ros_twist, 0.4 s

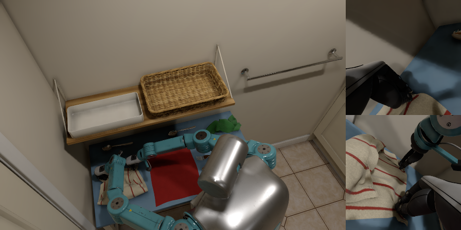R 603 148 15, 4 3 -100, 72 69 4, 0, tips 13 46 124, 22 47 125, 5 46 125. L 674 302 15, 3 3 -100, -64 -77 -4, 0, tips 15 -37 124, 22 -48 125, 4 -44 124. Base. Camera -86 397 1386, 48 -39 -79, -67 -75 -3

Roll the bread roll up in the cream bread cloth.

right_twist: {linear: {x: -0.002, y: 0.001, z: 0.012}, angular: {x: 0.00, y: 0.01, z: 0.00}}
right_gripper: {position: 0.000}
right_thumb: {thumb_x: 0.000, thumb_y: 0.000, thumb_z: 0.000}
right_index: {index_x: 0.000, index_y: 0.000, index_z: 0.000}
right_middle: {middle_x: 0.000, middle_y: 0.000, middle_z: 0.000}
left_twist: {linear: {x: 0.000, y: 0.000, z: 0.014}, angular: {x: 0.00, y: 0.00, z: 0.00}}
left_gripper: {position: 0.000}
left_thumb: {thumb_x: 0.000, thumb_y: 0.000, thumb_z: 0.000}
left_index: {index_x: 0.000, index_y: 0.000, index_z: 0.000}
left_middle: {middle_x: 0.000, middle_y: 0.000, middle_z: 0.000}
cmd_vel: {linear: {x: 0.000, y: 0.000}, angular: {z: 0.000}}
